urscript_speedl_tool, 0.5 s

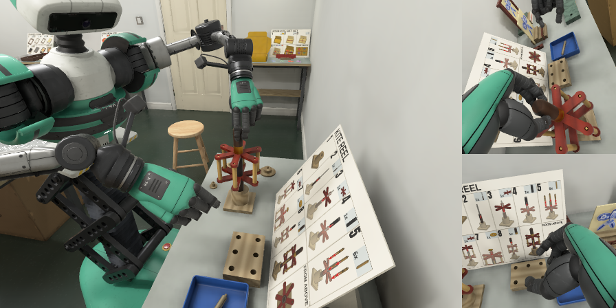R -63 321 370, 38 76 53, 80 1 -60, 24, tips 15 20 124, 15 74 126, 6 43 74, -10 40 66, -22 39 60. L 13 302 606, -1 100 0, -13 0 99, 17, tips 17 -30 124, 24 -65 126, 5 -60 124, -10 -42 56, -22 -42 51. Base. Camera 549, -2 52 86, 100 3 0

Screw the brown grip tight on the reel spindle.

speedl(in_tool([0.000, 0.000, 0.000, 0.00, 0.00, 0.00]), a=5) # right
rq_move(190) # right
set_thumb([0.000, 0.000, 0.000]) # right
set_index([0.000, 0.000, 0.000]) # right
set_middle([0.000, 0.000, 0.000]) # right
set_ring([0.000, 0.000, 0.000]) # right
set_little([0.000, 0.000, 0.000]) # right
speedl(in_tool([0.001, -0.001, 0.000, -0.01, 0.02, 0.00]), a=5) # left
rq_move(243) # left
set_thumb([0.003, 0.064, 0.026]) # left
set_index([0.005, -0.039, 0.012]) # left
set_middle([0.000, -0.022, 0.010]) # left
set_ring([0.000, 0.000, 0.000]) # left
set_little([0.000, 0.000, 0.000]) # left
set_base([0.000, 0.000, 0.000])
